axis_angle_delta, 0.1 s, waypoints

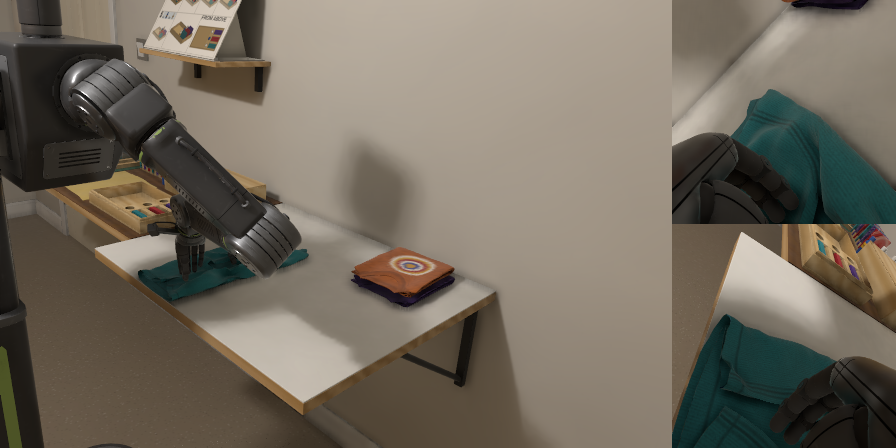R 282 -45 824, -4 -8 -100, 45 89 -9, 26, tips 13 20 104, 18 59 105, 3 59 105, -11 59 102, -24 61 91. L 449 -28 806, -3 0 -100, -99 11 3, 24, tips 13 -21 104, 17 -57 105, 3 -57 105, -10 -58 102, -23 -60 92. Base. Camera -318 -1037 1385, 69 63 -35, 69 -72 7

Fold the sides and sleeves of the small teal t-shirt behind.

right position: -0.3 0.4 -2.1; rotation: 0.77 -0.64 -0.02 0.1; gripper: 2.7; thumb: 0.0 -0.1 0.0; index: 0.0 0.1 0.0; middle: 0.0 0.0 0.0; ring: 0.0 -0.1 0.0; little: 0.0 0.0 0.0
left position: 0.0 0.0 -0.6; rotation: 0.25 -0.97 0.01 0.4; gripper: 2.5; thumb: 0.0 0.1 0.0; index: 0.0 0.0 0.0; middle: 0.0 0.0 0.0; ring: -0.1 0.1 0.0; little: 0.0 0.0 0.0
base: 0.0 0.0 0.0
